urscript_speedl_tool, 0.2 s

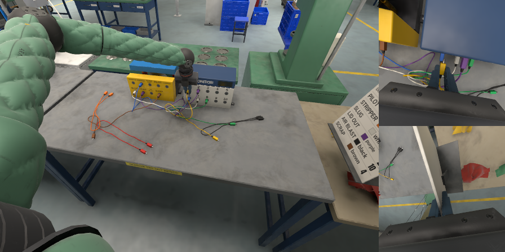R 685 292 428, -20 98 4, 96 20 -20, 4. L -11 550 818, 6 97 23, 97 0 -24, 12. Base. Head 19 45. Camera 671, 0 71 71, 100 1 0

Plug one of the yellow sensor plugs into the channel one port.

speedl(in_tool([0.000, 0.002, 0.000, 0.00, 0.00, 0.00]), a=5) # right
rq_move(255) # right
speedl(in_tool([0.011, -0.001, 0.019, 0.02, 0.01, -0.09]), a=5) # left
rq_move(249) # left
set_base([0.000, 0.000, 0.00])
set_head([0.00, 0.00])
